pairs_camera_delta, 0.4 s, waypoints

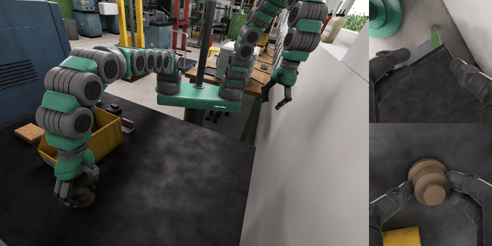R -295 202 477, -13 88 45, -44 36 -82, 34, tips 0 -27 146, 12 25 147, -12 24 147. L 371 -88 703, -10 80 59, 46 57 -69, 46, tips 0 32 146, 12 -31 147, -12 -31 147. Camera 512, 10 -80 -59

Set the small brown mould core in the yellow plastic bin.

R: position x=+0 y=+0 z=+0 grip=-18 thumb thumb_x=+0 thumb_y=+14 thumb_z=-4 index index_x=+0 index_y=-9 index_z=-3 middle middle_x=+0 middle_y=-10 middle_z=-3 | L: position x=+0 y=+0 z=+0 grip=+1 thumb thumb_x=+0 thumb_y=+0 thumb_z=+0 index index_x=+0 index_y=+0 index_z=+0 middle middle_x=+0 middle_y=+0 middle_z=+0
